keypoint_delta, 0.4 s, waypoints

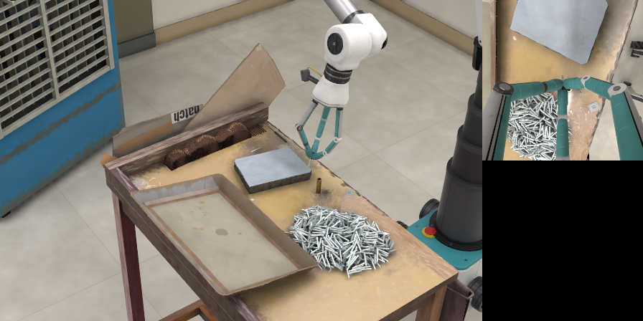R 175 1121 1457, -20 98 -9, 94 22 25, 0, tips 0 -6 199, 6 3 199, -6 3 199. Camera 1225, 0 62 79, 100 -1 0

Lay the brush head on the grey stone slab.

R508540564421440440417462447t500510497i486492493m514492493
